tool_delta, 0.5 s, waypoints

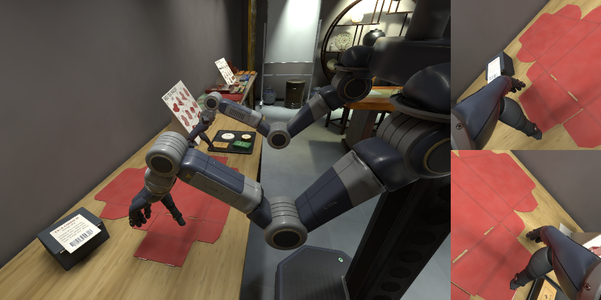R -126 462 810, 21 98 -2, -97 21 9, 96, tips 15 -12 123, 21 106 124, 4 106 125, -13 107 122, -28 104 102. L -182 420 381, 17 98 -6, 92 -18 -34, 96, tips 15 12 123, 21 -106 124, 4 -106 125, -13 -107 122, -28 -104 102. Base. Camera 1317, -2 49 87, 100 4 0

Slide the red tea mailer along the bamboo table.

R500507532499500500500 L484449545497499503500
